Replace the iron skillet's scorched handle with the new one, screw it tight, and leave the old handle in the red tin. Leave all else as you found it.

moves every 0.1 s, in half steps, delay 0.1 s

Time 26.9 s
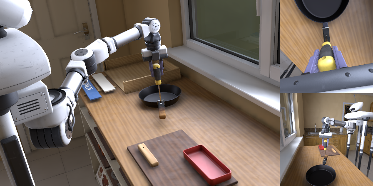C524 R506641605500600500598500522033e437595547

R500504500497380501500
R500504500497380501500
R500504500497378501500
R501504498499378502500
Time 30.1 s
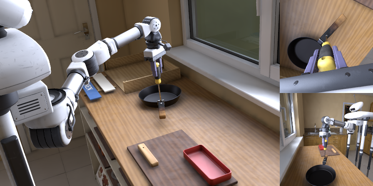C524 R507640604500600500434500425033e437597547

R500504500502610501500
R500506500500570500500
R500508500500516500500
R500506500500454500500
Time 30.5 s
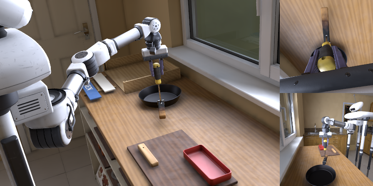C524 R507640604500600500401500486033e437598548

R500506500497406501500
R502504501497384501500
R502504501497380501500
R500504500498380499500
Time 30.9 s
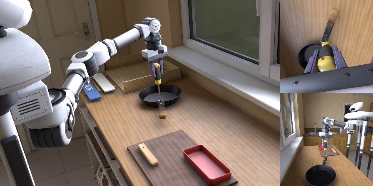C524 R507641604500600500422500437033e437598548

R500504500498380499500
R501504503498380499500
R501504503497380501500
R501504503497380501500
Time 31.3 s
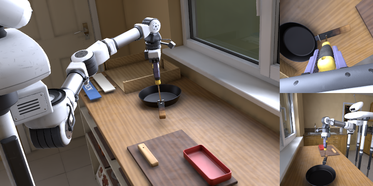C524 R507641605500600500500500400033e437597547

R500504500500380500500
R500504500500380500500
R499504502498380499500
R499504502498378499500
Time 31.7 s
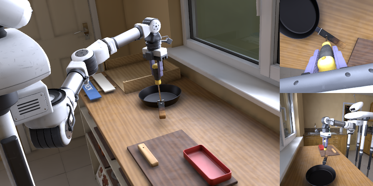C524 R507641605500600500578500438033e437596547

R499504502499378502500
R500504500499380502500
R500504500500380500500e495502502
R499504502498380499500
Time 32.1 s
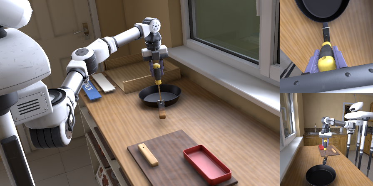C524 R506641605500600500597500523033e437594547

R499504502498380499500
R500504500499380502500
R500504500499380502500
R500504500497380501500
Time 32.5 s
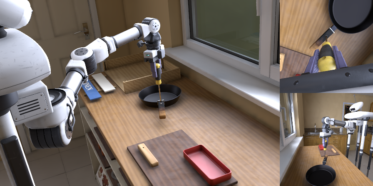C524 R506641605500600500553500585033e437594547

R500504500497388501500
R500504500499428502500
hold
R500504500500494500500
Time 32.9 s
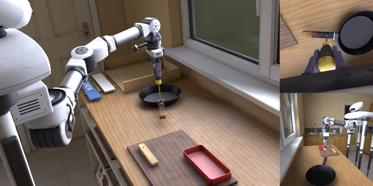C524 R506641604500600500471500596033e437593546

hold
hold
R500498500
R500492500500508500500
